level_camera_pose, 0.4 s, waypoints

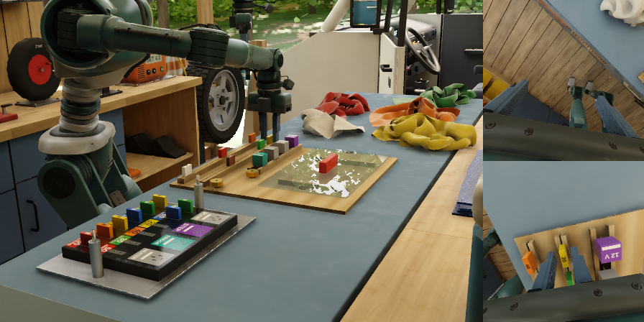R 64 396 1551, -1 100 0, 88 1 -48, 25. L 4 202 1916, 0 100 0, -3 0 -100, 110. Base. Camera 435, -1 29 96, 100 3 0
R516599638499600500588501452025 L501550729500600500497500400110 B500500500

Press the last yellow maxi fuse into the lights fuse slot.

R516599638500600500588501452000
